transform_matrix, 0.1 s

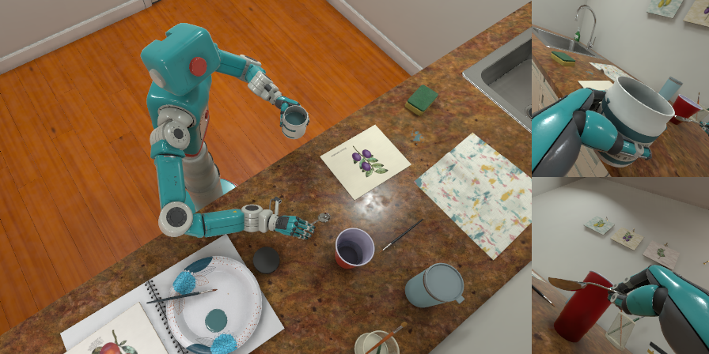R 455 -313 91, 93 -7 -35, 34 -15 93, 0, tips 9 29 82, 14 33 83, 3 33 83, -8 29 80, -17 31 72. L 368 -9 117, 32 -93 -19, -95 -32 0, 63, tips 9 8 81, 13 -69 82, 2 -67 84, -8 -68 81, -19 -69 67. Camera 391 -631 1028, -7 43 -90, 99 17 0
right matrix: 0.114 0.336 0.935 0.455 0.986 -0.151 -0.066 -0.313 0.119 0.930 -0.349 0.091; gripper: 0.000; thumb: 0.009 0.029 0.082; index: 0.014 0.033 0.083; middle: 0.003 0.033 0.083; ring: -0.008 0.029 0.080; little: -0.017 0.031 0.072
left matrix: 0.065 -0.946 0.317 0.368 -0.180 -0.324 -0.929 -0.009 0.981 0.003 -0.192 0.117; gripper: 0.063; thumb: 0.009 0.008 0.081; index: 0.013 -0.069 0.082; middle: 0.002 -0.067 0.084; ring: -0.008 -0.068 0.081; little: -0.019 -0.069 0.067

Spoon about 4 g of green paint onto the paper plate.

right matrix: 0.113 0.326 0.939 0.455 0.986 -0.155 -0.065 -0.313 0.124 0.933 -0.339 0.093; thumb: 0.010 0.033 0.080; index: 0.014 0.030 0.082; middle: 0.002 0.031 0.081; ring: -0.008 0.029 0.081
left matrix: 0.065 -0.946 0.318 0.368 -0.180 -0.324 -0.929 -0.009 0.981 0.003 -0.192 0.117; gripper: 0.051; thumb: 0.010 -0.039 0.077; index: 0.013 -0.049 0.085; middle: 0.003 -0.048 0.083; ring: -0.008 -0.055 0.083
